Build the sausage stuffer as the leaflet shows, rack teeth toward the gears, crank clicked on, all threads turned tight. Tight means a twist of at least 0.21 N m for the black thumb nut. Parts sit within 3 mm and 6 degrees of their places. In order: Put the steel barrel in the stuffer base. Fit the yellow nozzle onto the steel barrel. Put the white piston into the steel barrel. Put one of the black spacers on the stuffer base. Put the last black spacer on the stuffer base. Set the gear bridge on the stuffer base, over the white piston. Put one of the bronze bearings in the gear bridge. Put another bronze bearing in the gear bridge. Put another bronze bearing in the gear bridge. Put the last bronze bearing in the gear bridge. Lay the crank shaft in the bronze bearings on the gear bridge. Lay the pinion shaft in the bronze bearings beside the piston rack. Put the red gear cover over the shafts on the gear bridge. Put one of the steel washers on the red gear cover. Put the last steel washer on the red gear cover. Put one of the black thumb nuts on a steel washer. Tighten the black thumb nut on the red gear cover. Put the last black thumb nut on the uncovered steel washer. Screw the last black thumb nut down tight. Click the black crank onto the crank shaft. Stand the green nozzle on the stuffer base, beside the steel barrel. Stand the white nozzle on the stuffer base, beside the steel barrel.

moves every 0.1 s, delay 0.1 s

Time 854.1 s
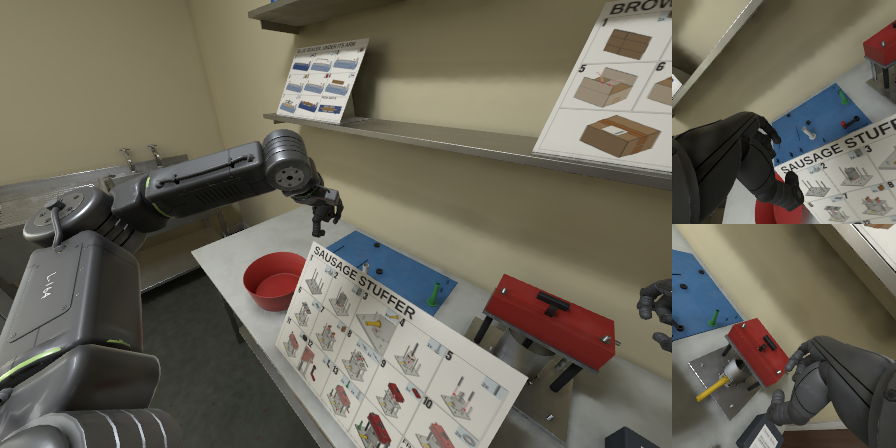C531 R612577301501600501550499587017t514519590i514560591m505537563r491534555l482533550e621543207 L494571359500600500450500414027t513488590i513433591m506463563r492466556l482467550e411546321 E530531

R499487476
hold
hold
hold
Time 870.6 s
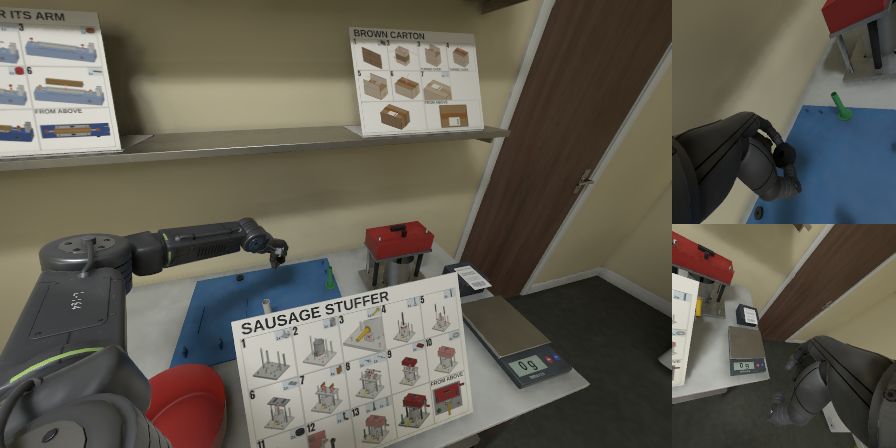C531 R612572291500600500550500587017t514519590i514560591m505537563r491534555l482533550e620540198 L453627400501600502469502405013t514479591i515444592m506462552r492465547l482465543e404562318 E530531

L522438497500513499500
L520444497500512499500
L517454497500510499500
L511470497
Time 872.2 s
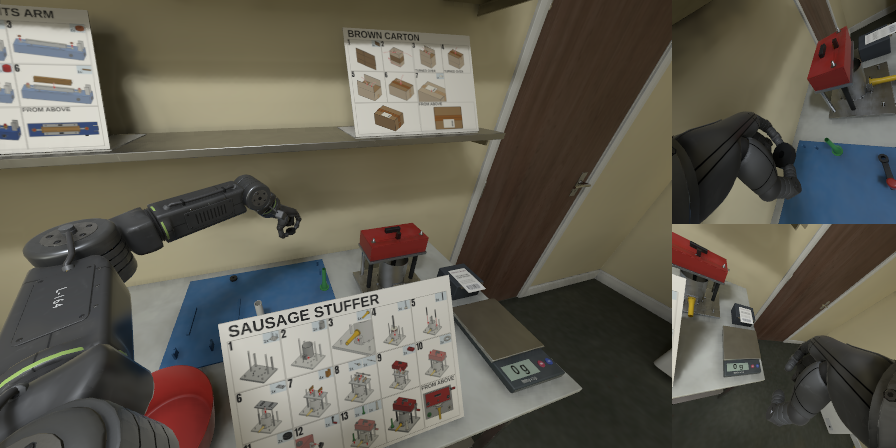C531 R613571291500600500550500587017t514519590i514560591m505537563r491534555l482533550e622541198 L465600399502600502450503413013t514479591i515444592m506462552r492465547l482465543e408557319 E530531

B540458502
B536462501
B529469501
B520479501
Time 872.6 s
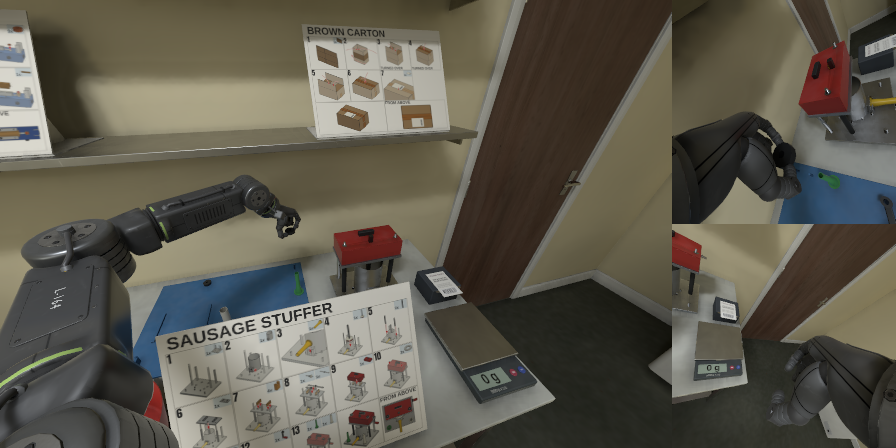C532 R611572291499600500550500587017t514519590i514560591m505537563r491534555l482533550e618540198 L463600399501600502450502413013t514479591i515444592m506462552r492465547l482465543e403557318 E530531

B510490501
Lt502494498r499499499 B506493500
B513487500
B524476501
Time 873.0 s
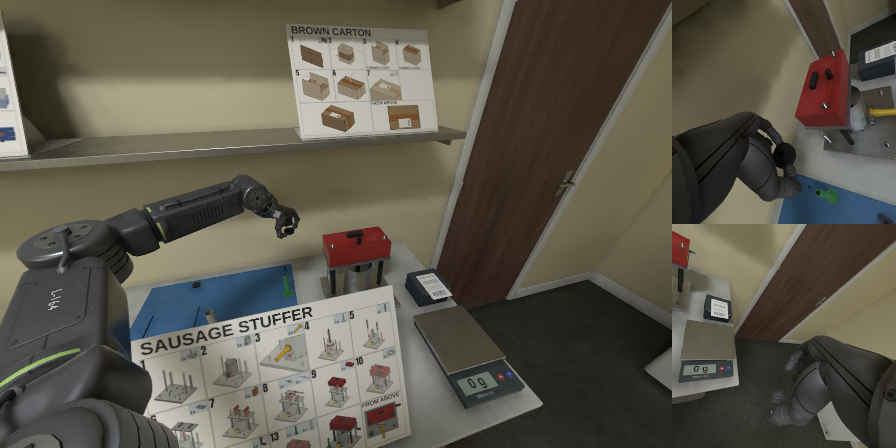C532 R611571291500600500550500587017t514519590i514560591m505537563r491534555l482533550e619540198 L462600398502600502450503413013t515479591i515444592m506462552r492464547l482465543e404557317 E530531

B533467501
B539461501
B541459501
B539461502
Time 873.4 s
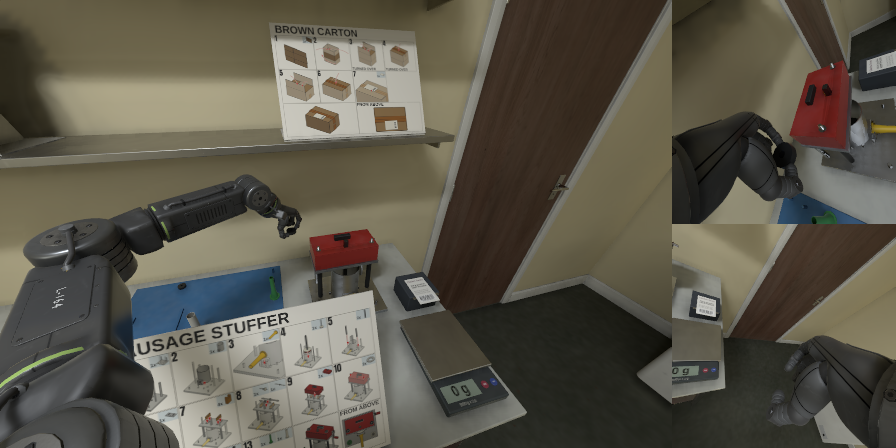C531 R613572291500600500550500587017t514519590i514560591m505537563r491534555l482533550e621541198 L464600399502600502450503413014t516479591i515444592m506462552r491464547l482465542e406557319 E530531

B533466501
B525475501
B515485500
B507493500
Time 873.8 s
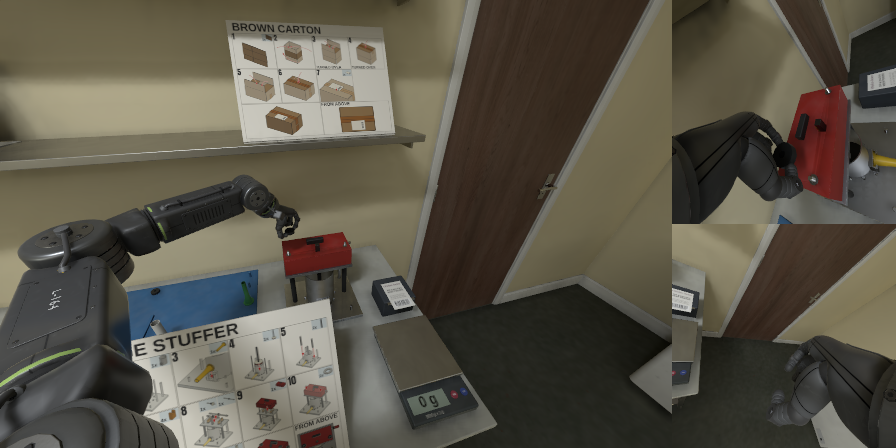C532 R611572291499600500550500587017t514519590i514560591m505537563r491534555l482533550e618540197 L462600398501600502450503413014t516479591i515444592m506462552r491464547l482465542e403557317 E530531

B509491500
B519482501
Lt499493497 B531472502
B538465502
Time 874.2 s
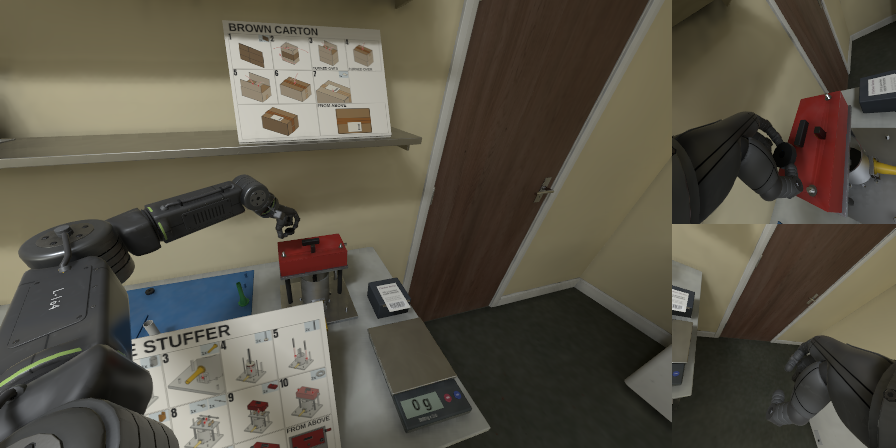C531 R612570291501600500550499587017t514519590i514560591m505537563r491534555l482533550e623540199 L464600399503600503450504413014t516479591i515444592m506462552r491464547l482465542e408557319 E530531

B542461501
B543461501
B539464502
B532471502
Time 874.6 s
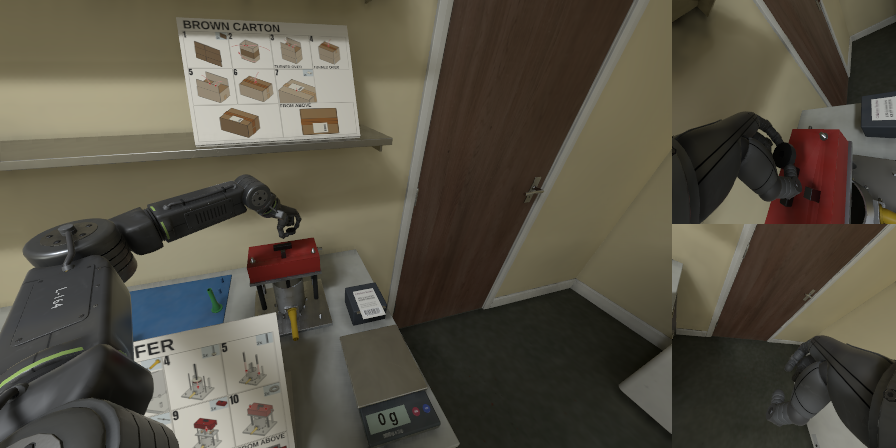C532 R612572291499600500550501587017t514519590i514560591m505537563r491534555l482533550e618540198 L463600399501600502450502413013t515479591i515444592m506462552r491464547l482465542e403557318 E530531

B522479501
B511490500
hold
hold
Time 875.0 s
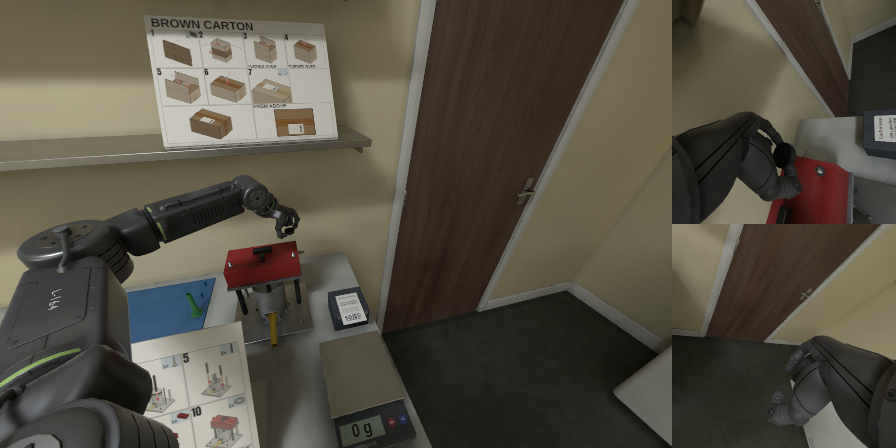C532 R611572290499600500550500587017t514519590i514560591m505537563r491534555l482533550e618540197 L462600398501600502450503413013t515479591i515444592m506462552r491464547l482465542e402557317 E530531

hold
hold
hold
hold
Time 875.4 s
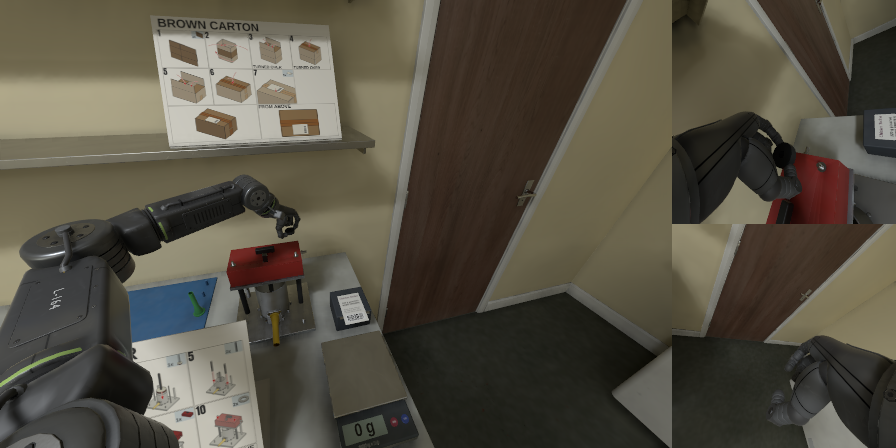C531 R612571291500600500550500587017t514519590i514560591m505537563r491534555l482533550e621540198 L463600399502600502450503413013t515479591i515444592m506462552r491464547l482465542e406557318 E530531

hold
hold
hold
hold
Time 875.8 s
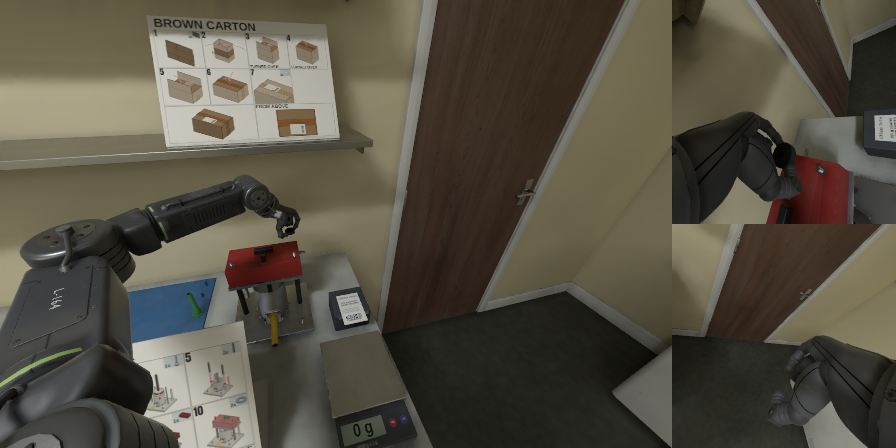C532 R611572291500600500550500587017t514519590i514560591m505537563r491534555l482533550e620540198 L463600399502600502450503413013t515479591i515444592m506462552r491464547l482465542e405557318 E530531

hold
hold
hold
L501513497
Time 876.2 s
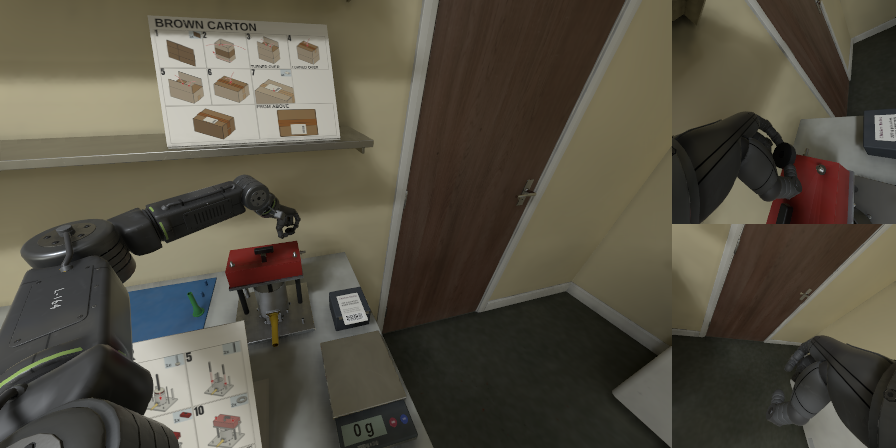C532 R612572291500600500550500587017t514519590i514560591m505537563r491534555l482533550e620540198 L463600399502600502450503413013t515479591i515444592m506462552r491464547l482465542e405557318 E530531

L502528495
L503540494
L503542494500501500500
L502530495
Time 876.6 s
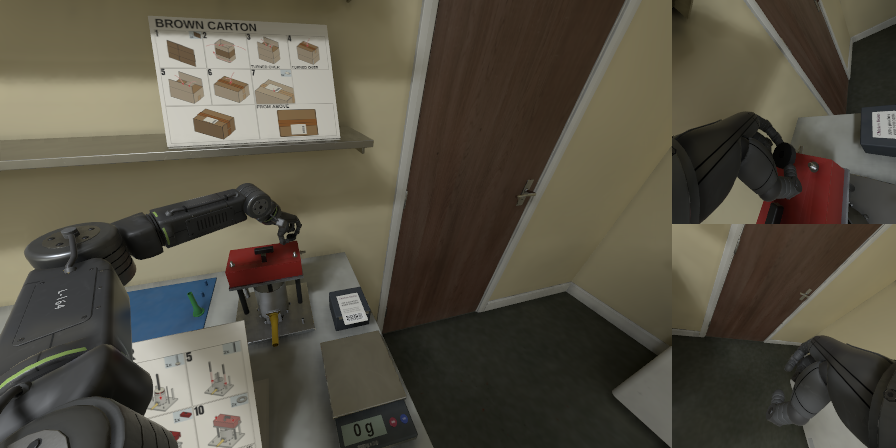C531 R612572291500600500550500587017t514519590i514560591m505537563r491534555l482533550e620540198 L464607398502600502450503413013t515479591i515444592m506462552r491464547l482465542e405559318 E530531

L501516496
hold
hold
hold
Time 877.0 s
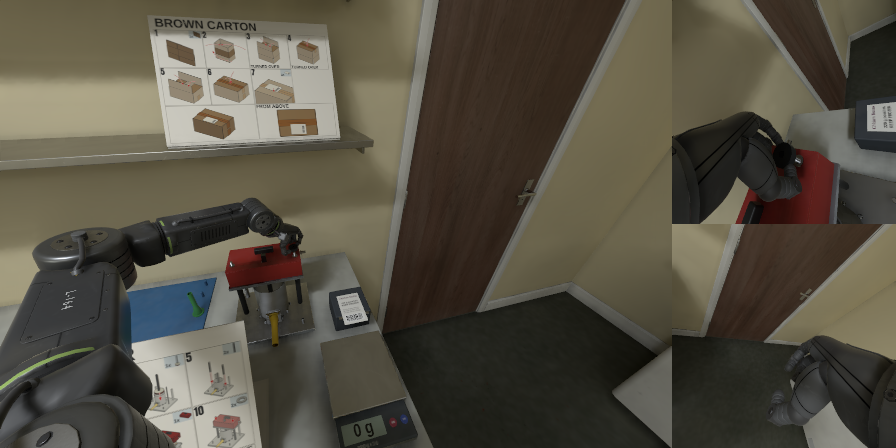C532 R612572291500600500550500587017t514519590i514560591m505537563r491534555l482533550e620540198 L464615397502600502449503414013t515479591i515444592m506462552r491464547l482465542e405561318 E530531

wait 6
L500500499
L501501499
L501502500
L501503500
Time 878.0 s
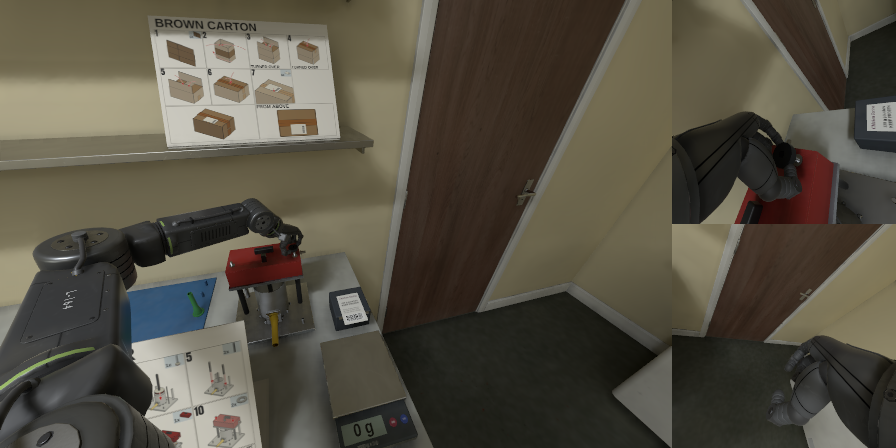C531 R612572291500600500550500587017t514519590i514560591m505537563r491534555l482533550e620540198 L464615397502600502449503414013t515479591i515444592m506462552r491464547l482465542e405561318 E530531

L501504500
L501505500
L500505499
L500505499
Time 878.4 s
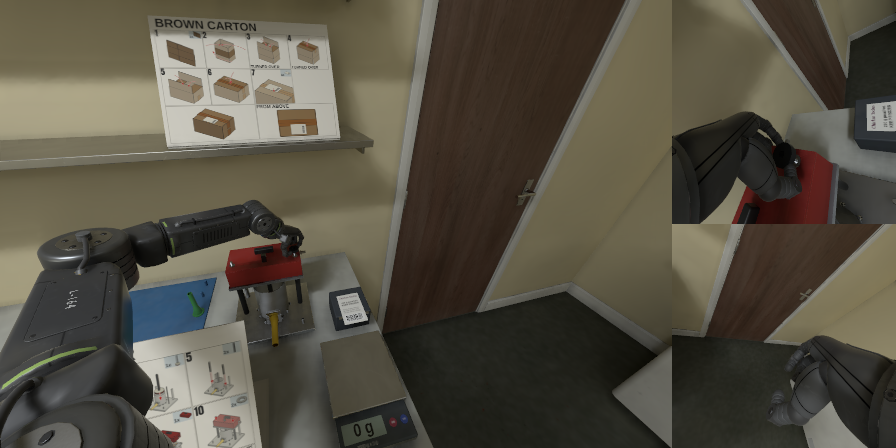C531 R612572291500600500550500587017t514519590i514560591m505537563r491534555l482533550e620540198 L465617398502600502449503414013t515479591i515444592m506462552r491464547l482465542e406561319 E530531

L499504498
L500504498
L500504499
L500505499
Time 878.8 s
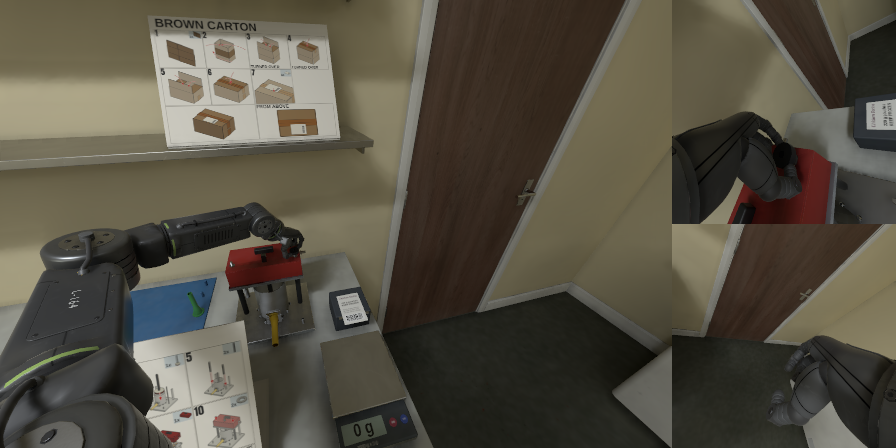C531 R612572291500600500550500587017t514519590i514560591m505537563r491534555l482533550e620540198 L465618398502600502449503414013t515479591i515444592m506462552r491464547l482465542e406561319 E530531

L500504499
L500504499
hold
L500499499
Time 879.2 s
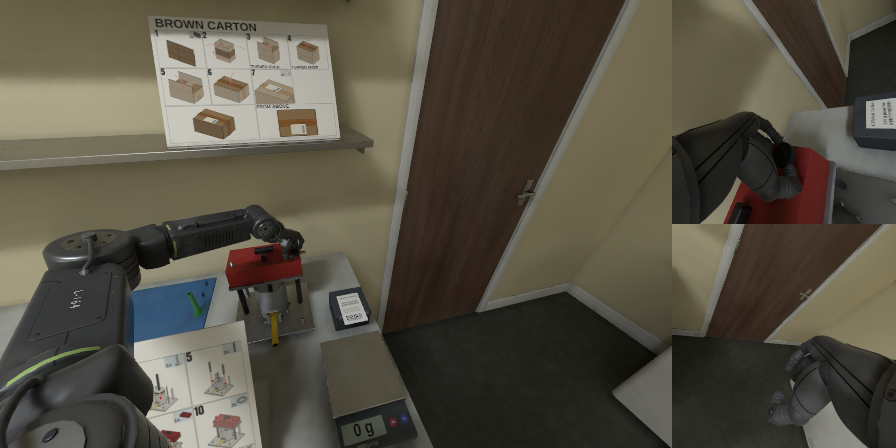C531 R612572291500600500550500587017t514519590i514560591m505537563r491534555l482533550e620540198 L465620398502600502449503414013t515479591i515444592m506462552r491464547l482465542e406562319 E530531

hold
hold
hold
hold
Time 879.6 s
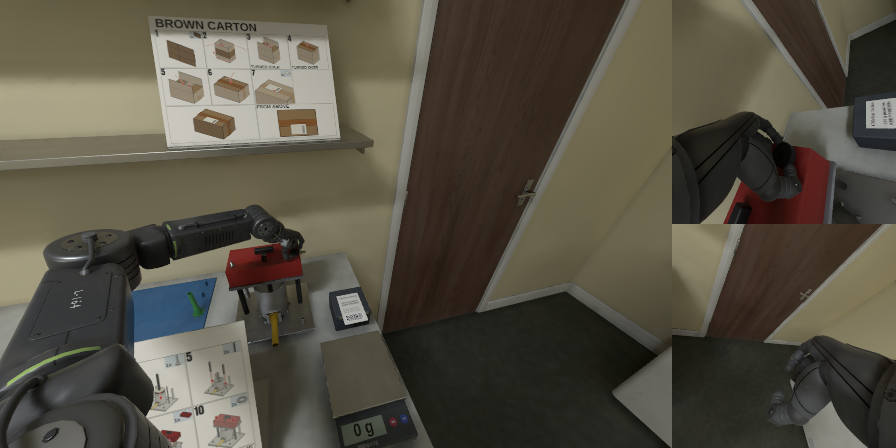C531 R612572291500600500550500587017t514519590i514560591m505537563r491534555l482533550e620540198 L465620398502600502449503414013t515479591i515444592m506462552r491464547l482465542e406562319 E530531

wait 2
L500500499500503500500
L500500498500520501500
L499501499501538501500
L499500499501552501500
L499500499502559500500
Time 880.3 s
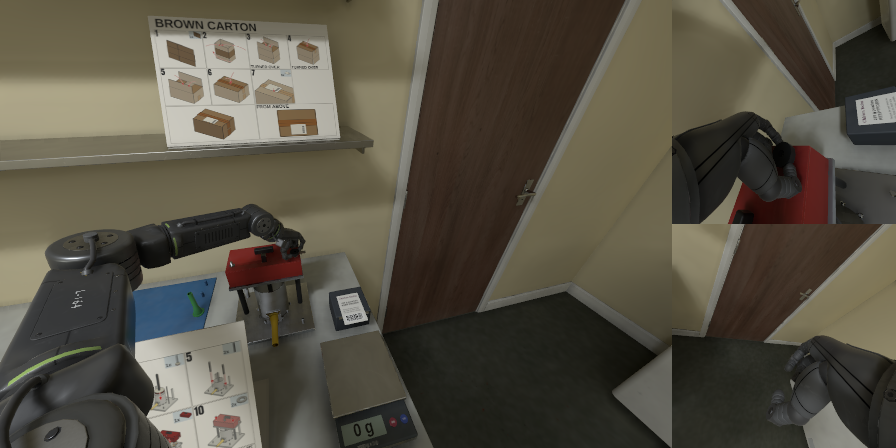C531 R612572291500600500550500587017t514519590i514560591m505537563r491534555l482533550e620540198 L465620398501600501436502424013t515479590i515444592m506462552r491464547l482465542e407562320 E530531

L500499499502562500500
L500499499502560499500t500496499i500508497
L500499498501544499500t500499499i500503499
Lt499501500i501500500
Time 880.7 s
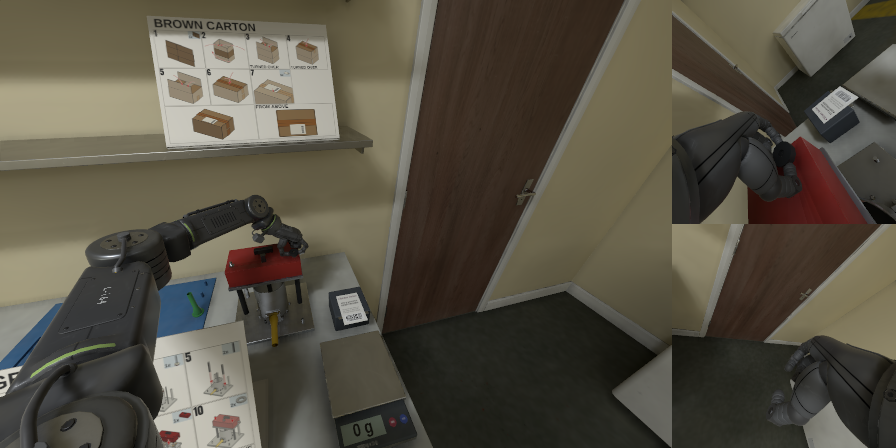C531 R611572291500600500550500587017t514519590i514560591m505537563r491534555l482533550e619540198 L465620398500600502402501479013t515478590i515443592m506462552r491464547l482465542e415566326 E530531

L499500498500510499500t499501500i501499500
Lt499502500i500499500
Lt499503500i500499500
Lt499506500i499495500m500500502r500501501l500500501
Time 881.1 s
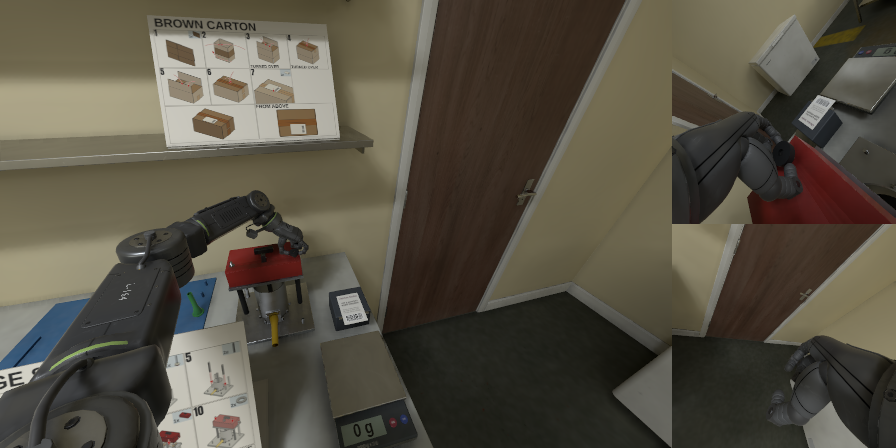C532 R611572291500600500550500587017t514519590i514560591m505537563r491534555l482533550e620540198 L465620398502600503400502500016t515480590i515440592m506462552r491464547l482465542e421567328 E530531

Lt499505500i499494499m500501505
L500499498r500500504l500501503
Li499498499m500500505r500501503l501502505
Li499500500m500500505r500501506
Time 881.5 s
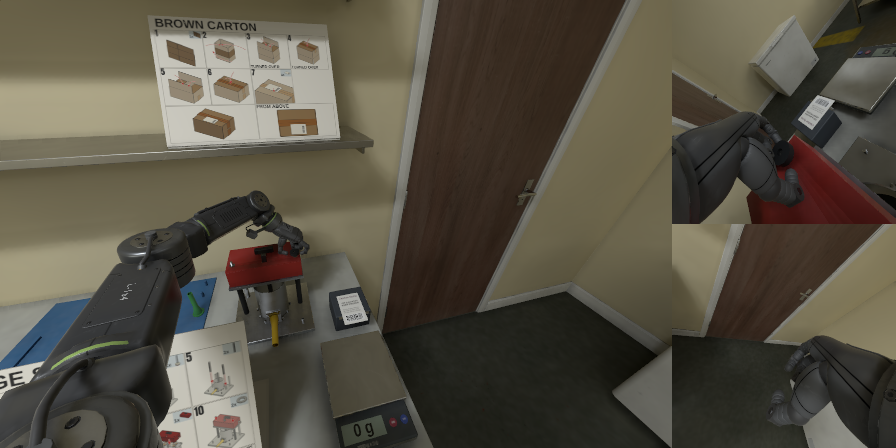C532 R611572291500600500550500587017t514519590i514560591m505537563r491534555l482533550e620540198 L465620398502600502400502500024t514485590i514435591m506463557r491465548l481465544e422567329 E530531

Li500501500l500500503
Lm500500503r500501504l500500501
Lr500500502l500500501
hold
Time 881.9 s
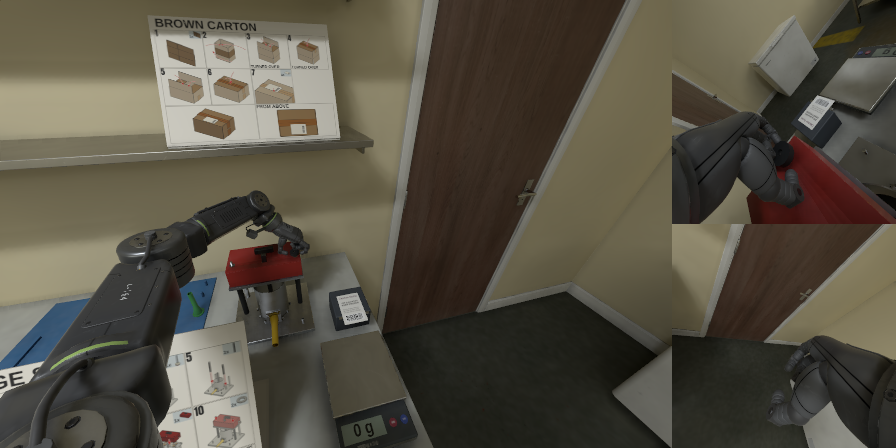C532 R611572291500600500550500587017t514519590i514560591m505537563r491534555l482533550e620540198 L465620397502600502400502500024t514486590i513435591m506463562r491466555l482467548e421567328 E530531

Ll501500501
hold
L500496498500500501500
L500492498499500501500l500500501
L500488498499500502500
L501485497498500502500
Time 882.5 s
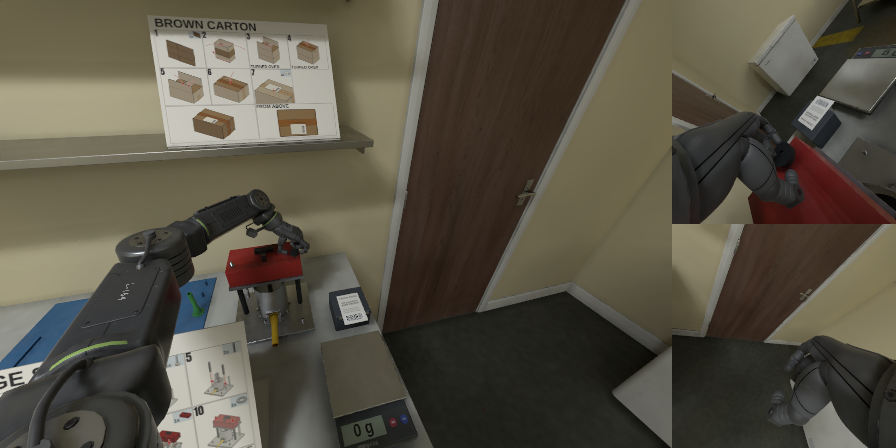C532 R611572291500600500550500587017t514519590i514560591m505537563r491534555l482533550e620540198 L465619397502600502400502500024t514486590i513435591m506463562r491466555l482467550e421567328 E530531

L501486497
hold
hold
L500498499
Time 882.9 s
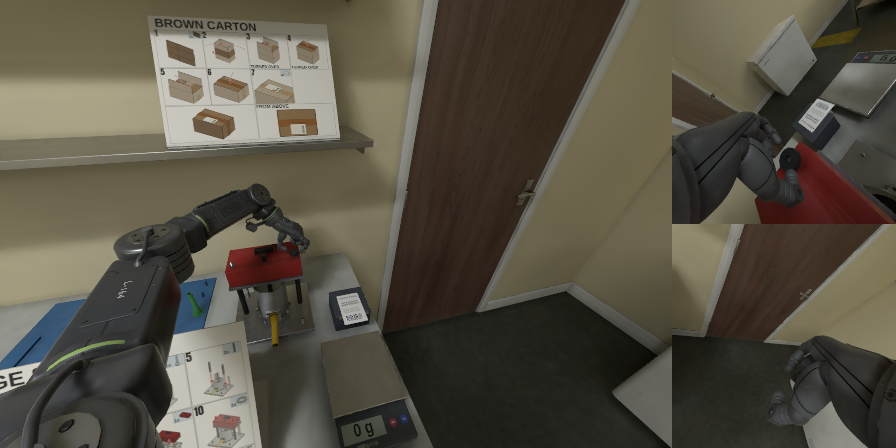C532 R611572291500600500550500587017t514519590i514560591m505537563r491534555l482533550e620540198 L465615397500600500400500500024t514486590i513435591m506463562r491466555l482467550e421565329 E530531

hold
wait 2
Lt500502503i500497504m499501503
Lt500508510i501490511m499496519
Lt501516513i503482513m499479536
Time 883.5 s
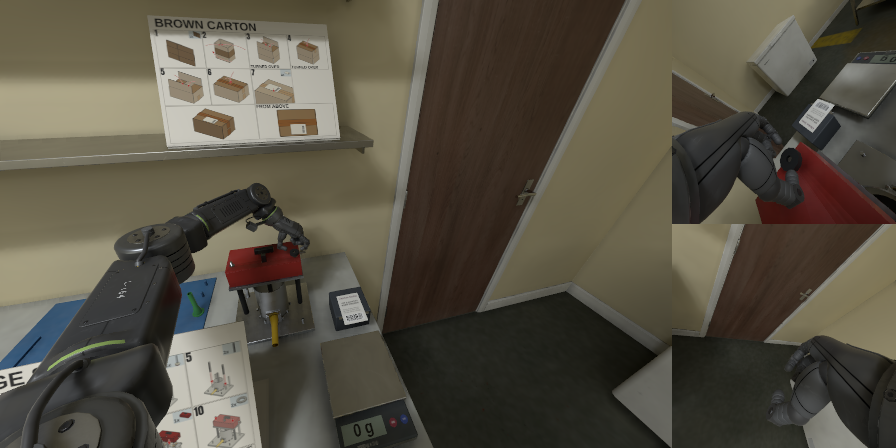C532 R611572291500600500550500587017t514519590i514560591m505537563r491534555l482533550e620540198 L465615397500600500400500500026t514487592i513433594m505464565r491466555l482467550e422565329 E530531

Lt499520509i504481507m499459536
Lt500516503i505490502m500453522
Lt499509500i504495500
Lm501482501
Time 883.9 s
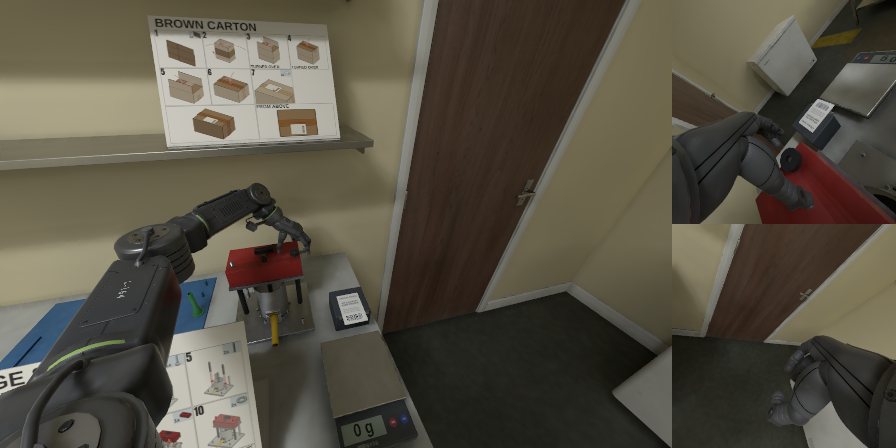C531 R611572291500600500550500587017t514519590i514560591m505537563r491534555l482533550e620540198 L465615397500600500400500500079t514508604i518413604m504421605r491466555l482467550e422565329 E530531

Lm501494500
hold
L500499498500496500500t500498501i500502501m501503500
L500499499500477501500t500492501i500508501m500508500e480493490
